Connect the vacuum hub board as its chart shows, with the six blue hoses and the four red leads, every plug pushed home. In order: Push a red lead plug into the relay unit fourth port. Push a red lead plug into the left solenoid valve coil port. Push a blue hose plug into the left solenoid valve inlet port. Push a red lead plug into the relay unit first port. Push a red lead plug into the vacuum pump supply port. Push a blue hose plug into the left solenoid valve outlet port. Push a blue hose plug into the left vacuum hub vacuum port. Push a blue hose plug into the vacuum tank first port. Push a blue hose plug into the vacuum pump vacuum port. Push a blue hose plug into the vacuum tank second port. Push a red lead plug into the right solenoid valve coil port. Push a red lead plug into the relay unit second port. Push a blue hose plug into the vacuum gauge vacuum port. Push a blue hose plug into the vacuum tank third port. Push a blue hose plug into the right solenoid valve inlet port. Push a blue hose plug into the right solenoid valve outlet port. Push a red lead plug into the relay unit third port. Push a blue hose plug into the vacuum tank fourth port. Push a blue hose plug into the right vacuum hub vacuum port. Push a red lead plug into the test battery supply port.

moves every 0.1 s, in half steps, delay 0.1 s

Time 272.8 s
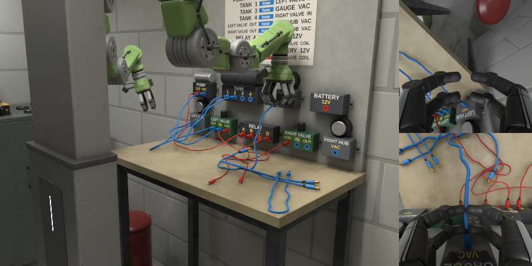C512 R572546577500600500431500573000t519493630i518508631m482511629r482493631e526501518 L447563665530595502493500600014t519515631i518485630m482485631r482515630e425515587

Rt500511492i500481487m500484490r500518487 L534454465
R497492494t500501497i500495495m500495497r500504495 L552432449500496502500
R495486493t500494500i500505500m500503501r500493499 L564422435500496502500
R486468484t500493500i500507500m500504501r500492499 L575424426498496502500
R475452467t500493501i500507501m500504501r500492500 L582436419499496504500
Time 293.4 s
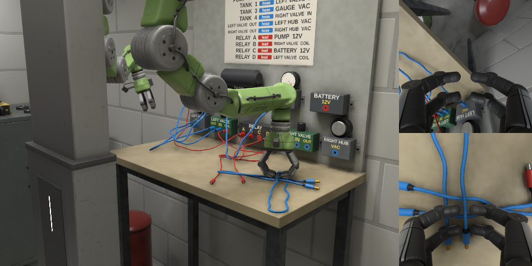C512 R566595528498599490404501529010t519487631i518513631m482514631r482487630e507524486 L447563664529596502492500600014t519515630i518485630m482485630r482515630e425514587

Rt500503500i500495500m500495500r500505500
Rt500503500i500495500m500500499r500499500
Rt500504499i500494499m500500499 Le499512506
Rt500505499i500493499r500499500
Rt500503497i500494496m500495497r500504498
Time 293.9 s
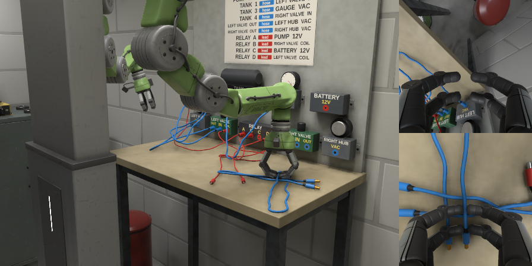C512 R566595528498599490404501529002t519490632i518509632m482511631r482489630e507524487 L447563664529596502492500600014t519515630i518485630m482485630r482515630e425515587

Rt500509493i500485490m500486492r500514493
Rt500515488i500477482m500478485r500522486
Rt500517488i500475480m500477484r500524484
hold
hold
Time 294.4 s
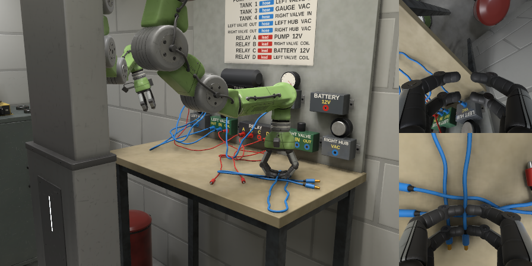C512 R566595528499599490404502529000t519492630i518507631m482508629r482490629e507524487 L447563664529596502492500600014t519515630i518485630m482485630r482515630e425515587

R498480498
R500454502500500502500
R511430525503510504500t499515490i500477483m500480486r500521487
R520422548507524507500t499515489i500476482m500479485r500521485
R522440578516542512500t500516488i500475480m500478484r500523484
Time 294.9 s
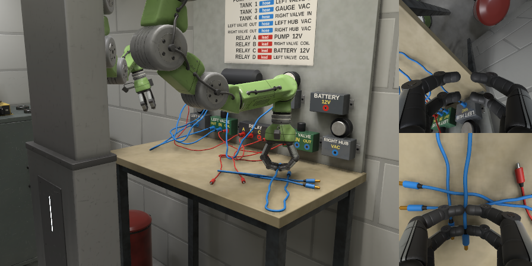C512 R567587530497600491405500531000t519492630i518508631m482508629r482490629e508521488 L447563665529596502492500600014t519515630i518485630m482485630r482515630e425515587

R521470598522554517500t500513492i500479486m500482489r500518489
R524496602524556515500t500510493i500483489m500487492r500514492
R529510595521550509500t500512492i500481487m500484490r500516490
R534516572515532504500t500513491i500479485m500482488r500519488
R535512550508514501500t500515490i500477483m500480486r500521486
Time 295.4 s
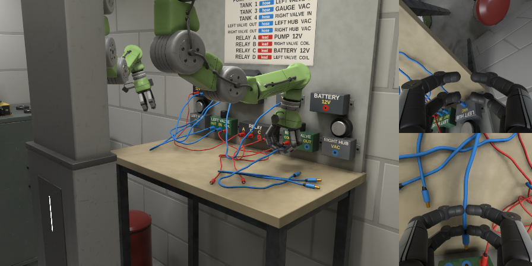C512 R572580554486599510427483566000t518492630i518507631m482508630r482490630e521519499 L447563665529596502492500600014t519515630i518485630m482485630r482515630e425515587

R523506523t500516488i500475480m500478483r500523484
hold
R499502496502500500500t500515490i500477483m500479486r500521486
Rt500511493i500482488m500485491r500516491
Rt500508495i500487492m500489494r500511494
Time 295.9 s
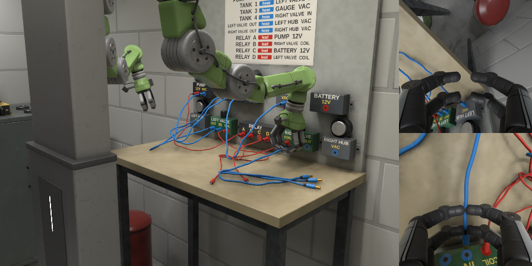C512 R577582562486598514432480570000t518492630i518508631m482508629r482491629e526518503 L447563665529596502492500600014t519515630i518485630m482485630r482515630e425515587

Rr500511494
hold
R500498498
hold
R502496500
R506492503
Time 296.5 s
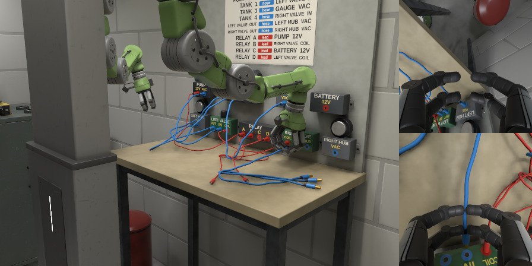C512 R577582562486598514431480570000t518492631i518508631m482509630r482490630e526518503 L447563665529596502492500600014t519515630i518485630m482485630r482515630e425515587

R509490507
R511494509
R511498507
R511498507
R509502507502502500500
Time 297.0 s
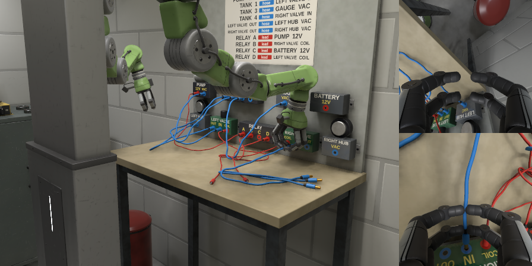C512 R579581564486598514431480570000t518492631i518508631m482509630r482490630e529516505 L447563665529596502492500600014t519515630i518485630m482485630r482515630e425515587

R509502509504502497500
R505504505504500497500
R504500503t500510494i500484490m500487492r500514492
Rt500511493i500482488m500484490r500516490
Rt500513491i500480486m500482488r500518488
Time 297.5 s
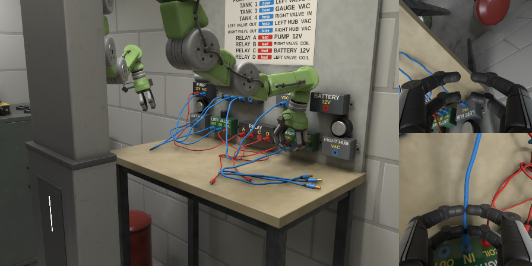C512 R580582565487598516432479570000t518492631i518508631m482509630r482490630e530516506 L447563664529596502492500600014t519515630i518485630m482485630r482515630e425515587

Rt500515489i500477482m500479485r500521485
Rt500516488i500475480m500478483r500523483
Rm500477483
Rr500523484
R506494503
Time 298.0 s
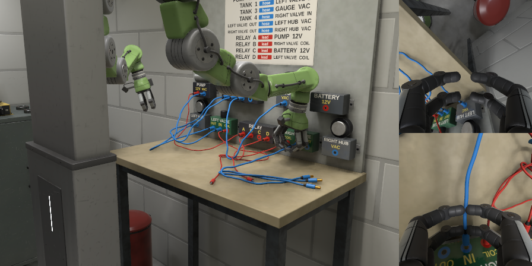C512 R580582565487598516432479570000t518492630i518508631m482508629r482490629e530516506 L447563664529596502492500600014t519515630i518485630m482485630r482515630e425515587

R511492507502500498500m500478484
R516488512503500496500
R518488514
R522486517
R527484519
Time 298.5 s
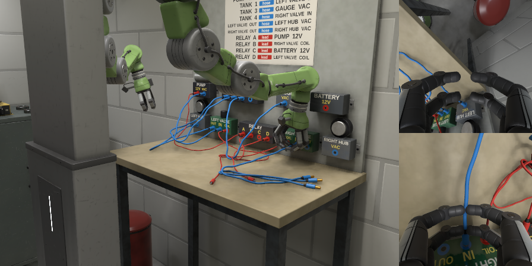C512 R581582567487598517432479570000t518492630i518508631m482508630r482490629e531516506 L447563664529596502492500600014t519515630i518485630m482485630r482515630e425515587

R533482524
R533480524m500477483
R538476525
R529480518t500516488
R517486510i500474480m500477482r500524482
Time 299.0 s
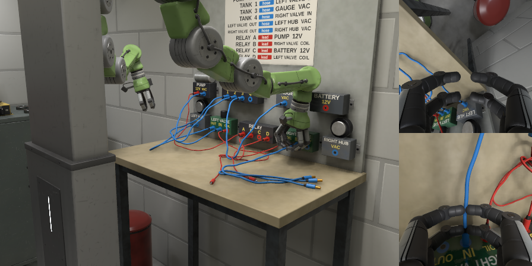C512 R582582568486598516432479570000t518492630i518508631m482508630r482490630e533513509 L447562664529596502492500600014t519515630i518485630m482485630r482515630e425515587

R508492501
R499496496
R499496496e495496495
Re502488502 Le500506502
R502494498r500524483
